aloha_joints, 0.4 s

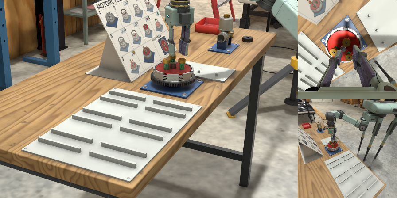R joints 27 108 -76 97 -70 101 89, 671 207 123, 0 0 -100, -26 -97 0, 30. Torso joints 618. Base. Camera -447 1326 626, 69 -61 -40, -66 -75 2
[0.469, 1.888, -1.328, 1.694, -1.222, 1.758, 1.562, 0.25, 0.618, 0.000, 0.000, 0.000]

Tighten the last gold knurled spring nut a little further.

[0.473, 1.842, -1.289, 1.779, -1.242, 1.783, 0.718, 0.25, 0.617, 0.000, 0.000, 0.000]
